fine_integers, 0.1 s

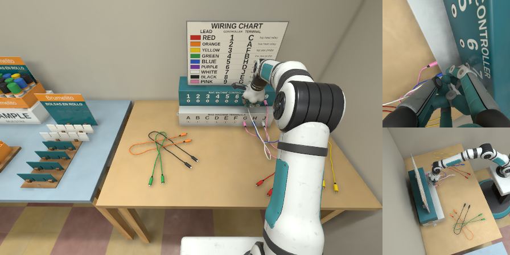R 751 -110 983, 26 -2 -96, 25 -97 9, 14, tips 0 24 106, 12 -5 147, 7 11 147, 4 -7 127, 23 9 81. Base. Head 0 45. Camera 24 186 1557, 71 0 -71, 0 -100 0
75114,-10960,98299,30357,3981,4025,1409,0,2377,10613,1167,-477,14663,746,1070,14725,417,-721,12700,2260,945,8121,0,0,0,11,7846

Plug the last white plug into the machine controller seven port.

75233,-10891,98386,30370,3913,3974,2238,0,2776,9842,1167,-277,14663,646,870,14625,995,-1385,11584,2008,678,9337,3,0,0,5,7852
